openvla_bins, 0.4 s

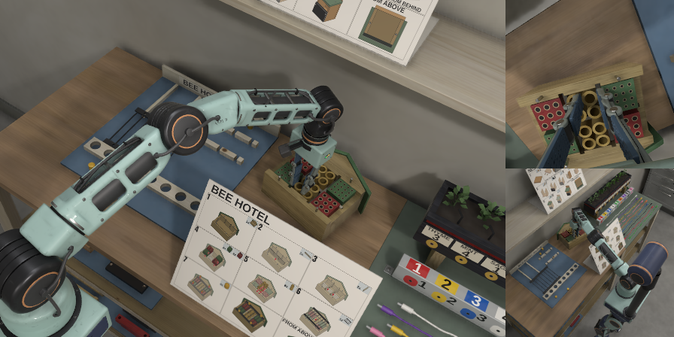R 125 36 1391, -11 62 78, -70 -61 38, 27. Base. Camera 1201, 9 -62 -78

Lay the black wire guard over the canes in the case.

128 127 127 128 128 128 76 128 128 128
